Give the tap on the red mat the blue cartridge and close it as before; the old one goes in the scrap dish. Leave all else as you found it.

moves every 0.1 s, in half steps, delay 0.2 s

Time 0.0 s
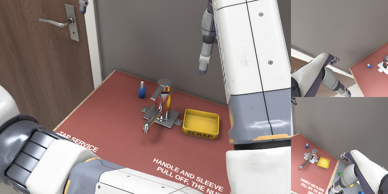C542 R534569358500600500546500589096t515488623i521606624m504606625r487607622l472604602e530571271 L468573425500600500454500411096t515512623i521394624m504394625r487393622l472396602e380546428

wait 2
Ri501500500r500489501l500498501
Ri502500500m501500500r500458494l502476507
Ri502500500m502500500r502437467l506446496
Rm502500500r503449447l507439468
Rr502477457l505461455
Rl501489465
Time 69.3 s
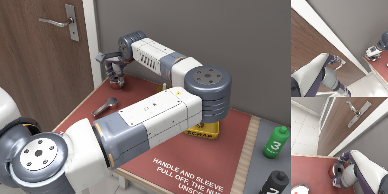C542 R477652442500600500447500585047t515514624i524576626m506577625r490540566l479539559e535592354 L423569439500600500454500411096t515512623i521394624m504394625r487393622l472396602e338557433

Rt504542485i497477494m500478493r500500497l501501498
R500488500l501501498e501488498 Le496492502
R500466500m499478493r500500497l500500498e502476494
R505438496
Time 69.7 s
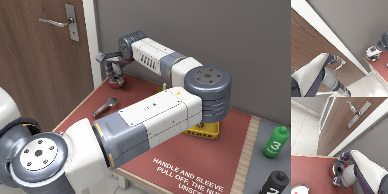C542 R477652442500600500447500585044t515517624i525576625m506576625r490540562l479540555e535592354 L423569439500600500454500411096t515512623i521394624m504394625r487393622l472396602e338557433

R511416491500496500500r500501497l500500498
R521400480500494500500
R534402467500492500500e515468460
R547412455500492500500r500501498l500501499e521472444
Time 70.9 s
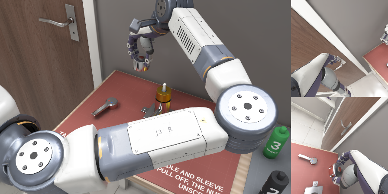C542 R501614417500600500438500579044t515517624i524576625m505576625r490542556l478542551e544583325 L423569439500600500454500411096t515512623i521394624m504394625r487393622l472396602e337556433

R553512449498492499500e503518449
R531514468
R513508487
R504502498
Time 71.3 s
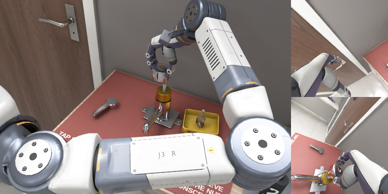C542 R515613404500600501434499575044t515517624i525576625m505576625r489543556l478542551e545586310 L423569439500600500454500411096t515512623i521394624m504394625r487393622l472396602e337556433

hold
hold
R498502499
R498506496
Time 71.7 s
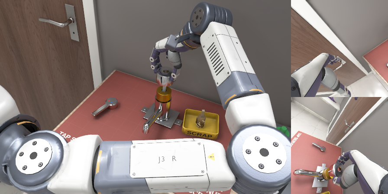C542 R517614402500600500433500574044t515517624i525576625m505576625r489543556l478542551e545587308 L423569439500600500454500411096t515512623i521394624m504394625r487393622l472396602e337556433

R498520496
R499536497
R500544500
R500544500
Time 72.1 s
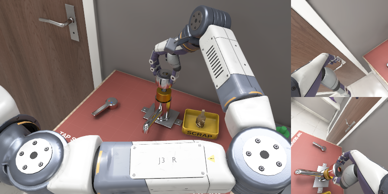C542 R517617402500600500433500575044t515517624i525576625m505576625r489543556l478542551e545588308 L423569439500600500454500411096t515512623i521394624m504394625r487393622l472396602e337556433

R500542500
R500540500
R500536500
R500530500
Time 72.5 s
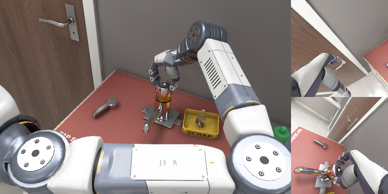C542 R517626402500600500433500575044t515517624i525575625m505576625r489543556l478542551e545591306 L423569439500600500454500411096t515512623i521394624m504394625r487393622l472396602e337556433

R500520500
hold
hold
hold
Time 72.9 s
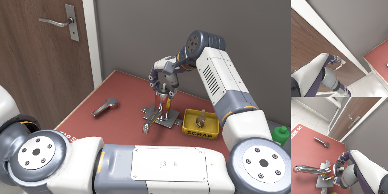C542 R517631402500600501433500575044t515516624i525575625m505576625r489543556l478542551e546593306 L423569439500600500454500411096t515512623i521394624m504394625r487393622l472396602e337556433

R500508500t505548480i496474492m500475491
R502512501t507556473i496470490m500471488
R502520501t507557472i496469490
R502528501m499470488
R502534501
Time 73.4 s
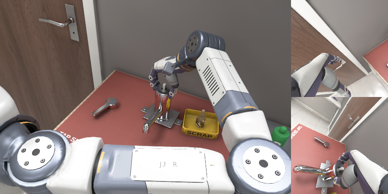C542 R517631402500600501433499575044t515516624i524575625m506576625r489543556l478542551e546593306 L422569439500600500454500411096t515512623i521394624m504394625r487393622l472396602e337556433

R503538502
R503538502
hold
hold
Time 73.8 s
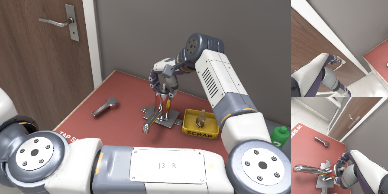C542 R517632402501600502433499574044t513516624i522574625m503575624r489543556l478542551e546593305 L422568438500600500454501411096t515512623i521394624m504394625r487393622l472396602e337556433

hold
R503510502
R502494501e499492504
R502492501e499490504
Re500494500
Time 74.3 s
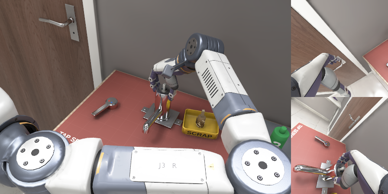C542 R517632402500600501433500574044t514516624i522574625m503574624r489543556l478542551e546594305 L422569439500600500454500411096t515512623i521394624m504394625r487393622l472396602e337556433

R500494500500500500500
hold
hold
R500498500t503533491i499484496m502485495
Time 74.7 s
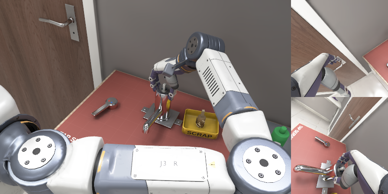C542 R517632402500600500433500574044t514516624i522575625m503575625r489543556l478542551e546593305 L423569439500600500454500411096t515512623i521394624m504394625r487393622l472396602e337555433

Rt499500500i500499500m500499500
R500500500t500498500i500502500m500502500
R500496500t500496499i499504500m499504500
R500478500t500490499i500510500m500510500r500499502l500499501
R500456500t501488499i500514500m502514500r501497503l501497503
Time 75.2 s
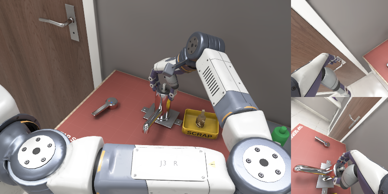C542 R517632402500600500433500574049t514513624i523577625m503577625r489543556l478542551e546593306 L423569439500600500454500411096t515512623i521394624m504394625r487393622l472396602e337555434

R497434501t501494500i501508500m503508500r500498506l500499504
R492420502t501503501i501500500m503500500r500499509l501498508
R470420509500498500500t501520500i500489500m502489499r500500506l501500505e498470525
R446430516500494500500t500506500i500496500m501496500r500500504l501499504e496464538
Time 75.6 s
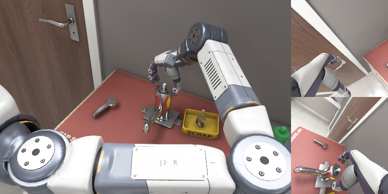C542 R517624402500600500433500574071t515503624i523589625m505589625r490540559l478540553e546591307 L423569439500600500454500411096t515512623i521394624m504394625r487393622l472396602e337555434

R419454523500492500500t500511500i500494500m500495500r500500501e495466547
R406482526500492500500t500496500i501501500m500501501l500500501
R400512527499492502500
R404534527499492502500t500495500
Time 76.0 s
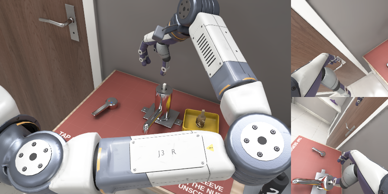C542 R507609405500600501431500572052t515515624i523582625m506582625r490540566l479539559e545584314 L423569439500600500454500411096t515512623i521394624m504394625r487393622l472396602e337556433

R414554524500494500500
R425568522500494500500e494506544
R438582516502492501500e495516540
R452592514502492501500e498524532
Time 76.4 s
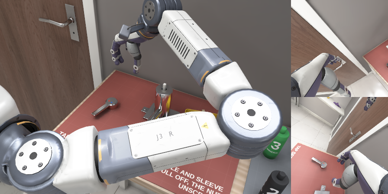C542 R485617411500600500427500568055t515512624i524582625m506582625r490540566l479539560e543583327 L423569439500600500454500411096t515512623i521394624m504394625r487393622l472396602e337556433

R466598508502492501500e498534528
R477598506500494500500e499536523
R486584503500494500500e500532514
R494564501502494501500e499528509
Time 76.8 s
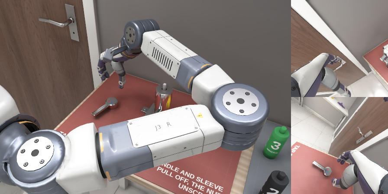C542 R477633413500600500423500564055t515512624i524582625m506582625r490540566l479539560e543587332 L423569439500600500454500411096t515512623i521394624m504394625r487393622l472396602e337555433

R500536500e499514502
R502512501500498500500e501502498
hold
R500498500
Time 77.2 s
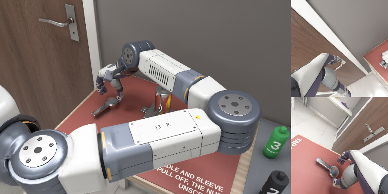C542 R475647414500600500421500561056t515512624i524582625m506582625r490540566l479539560e543593334 L423569439500600500454500411096t515512623i521394624m504394625r487393622l472396602e338556433

hold
hold
R500512500500494500500
R499522502500490500500
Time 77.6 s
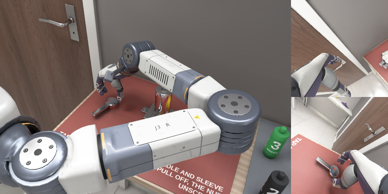C542 R475647414500600500421500561056t515512624i524582625m506582625r490540566l479539560e543593335 L423569439500600500454500411096t515512623i521394624m504394625r487393622l472396602e338556433

R499530502
R500528500t500506500i500495500m500495500
R498524499
R500516500i500495500m500495500
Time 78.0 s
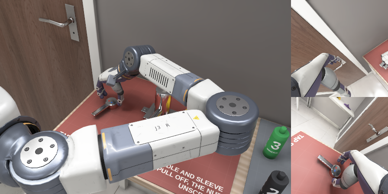C542 R475652414500600500418500557055t515512624i524582625m506582625r490540566l479539560e543595336 L423569439500600500454500411096t515512623i521394624m504394625r487393622l472396602e338556433

R500510500t500504500i500495500m500495500
Rt500504500i500495500m500495500
Ri500495500m500495500
Rt500504500i500495500m500495500
